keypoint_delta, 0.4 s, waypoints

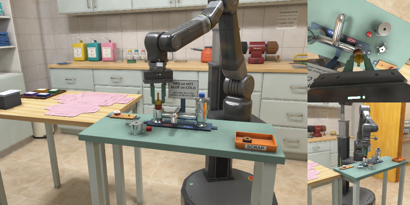R 11 256 938, 0 100 0, -99 0 -16, 29. Camera 1175, -1 27 96, 100 3 0

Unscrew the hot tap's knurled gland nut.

R499500500471499528531499474
